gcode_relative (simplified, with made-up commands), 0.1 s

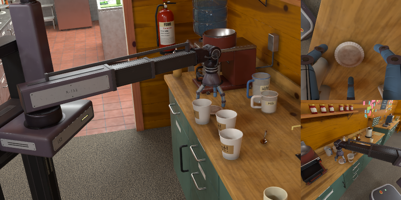R 599 588 54, 0 0 -100, 88 47 0, 126, tips 0 -71 146, 61 35 147, -62 35 146. Camera 945 -1105 837, -34 85 -40, 94 34 -8

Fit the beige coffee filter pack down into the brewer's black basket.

G91 G1 X2.0 Y-3.7 Z-0.6 A0.0 B0.0 C0.0 S117.7
M100 (thumb) 0.0 2.0 0.0
M100 (index) -3.0 -1.0 0.0
M100 (middle) 3.0 -2.0 0.0
